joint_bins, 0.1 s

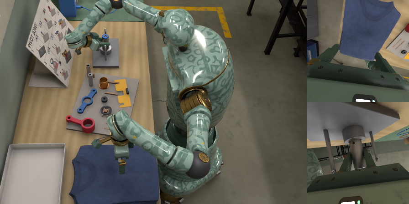R joints 127 32 -142 82 -128 155 -64, 447 -379 890, -74 -45 -50, 51 -86 2, 35. L joints 151 76 -112 108 161 -139 86, 438 414 1024, 0 0 -100, 0 -100 0, 110. Torso joints 192. Base. Camera 500 1082 2164, -15 -62 -77, -99 15 7

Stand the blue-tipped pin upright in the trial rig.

126 128 129 128 128 127 129 57 128 128 128 128 128 128 128 255 128 128 128 128
